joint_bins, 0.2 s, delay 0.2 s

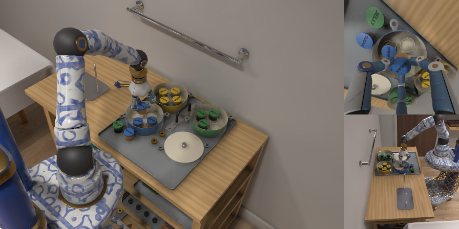R joints -50 33 -41 109 30 45 -15, 494 128 111, 7 1 -100, 99 12 7, 37, tips 0 -27 146, 23 13 146, -23 14 146. Torso joints 464. Base. Camera -269 -582 1121, 57 41 -71, 62 -78 5

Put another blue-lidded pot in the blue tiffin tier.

135 138 134 123 135 122 128 41 128 128 128 128 128 128 128 128 128 128 128 128 128
